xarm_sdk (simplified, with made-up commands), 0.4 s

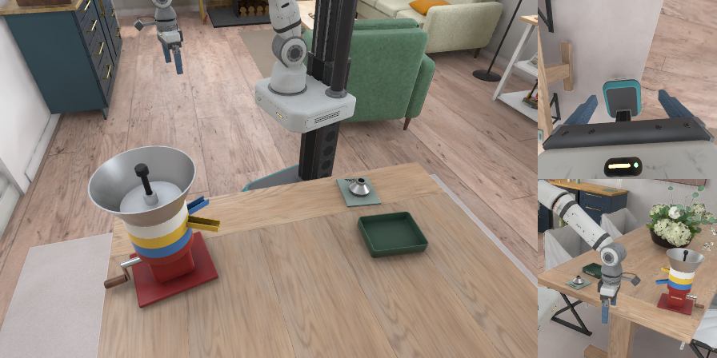R 482 -103 282, 0 0 -100, 0 -100 0, 110. Base. Camera 801 1061 756, -40 -64 -66, -85 52 0
arm.set_servo_cartesian([481.9, -103.3, 282.3, -179.9, -0.2, -0.2])
arm.set_gripper_position(850)
base.move(0.0, 0.0, 0.0)

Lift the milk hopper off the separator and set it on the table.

arm.set_servo_cartesian([488.8, -97.1, 280.0, -180.1, 0.1, -0.1])
base.move(65.3, 1.2, 4.7)
